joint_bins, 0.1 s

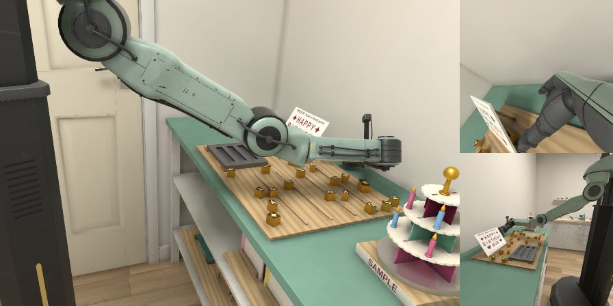R joints 35 54 34 64 -82 0, 774 -194 46, 4 93 -37, 96 -14 -25, 80, tips 19 -12 148, 19 122 149, 8 52 90, -13 49 80. Torso joints 494. Base. Camera -246 -674 452, 68 63 -38, 70 -71 6

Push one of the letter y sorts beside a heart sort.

125 127 131 128 132 124 176 128 128 128 128 128 128 128 128 128 128 128 128 128 128 128 128
